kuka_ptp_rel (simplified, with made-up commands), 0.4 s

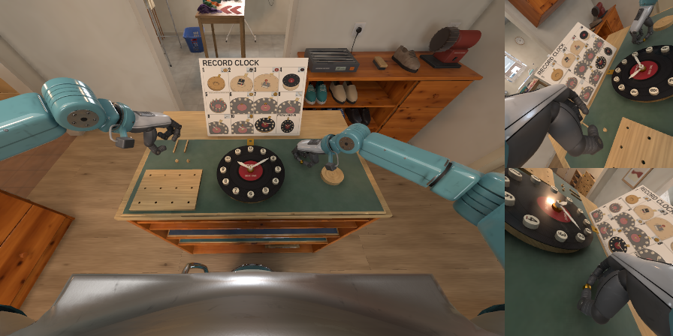R joints 57 47 -71 90 68 -44 -6, 520 -195 19, 0 0 -100, 70 72 0, 2, tips 18 34 106, 18 57 108, 7 44 65. L joints 77 68 -76 120 67 -57 27, 466 246 176, 0 0 -100, -87 49 0, 15, tips 17 -26 106, 17 -68 108, 6 -44 74. Torso joints 364. Base. Head 0 55. Camera 122 0 550, 57 0 -82, 0 -100 0

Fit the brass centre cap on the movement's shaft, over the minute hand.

R: PTP_REL {A1 4.72, A2 -1.03, A3 0.23, A4 8.36, A5 -4.35, A6 -7.41, A7 10.98}
R: GRIP(0.0)
R: SET_middle({middle_x 0.0, middle_y 1.0, middle_z -2.0})
L: PTP_REL {A1 -0.15, A2 -0.01, A3 -0.08, A4 -0.17, A5 -0.04, A6 0.20, A7 -0.12}
L: GRIP(15.2)
SET_torso({t1 0.9})
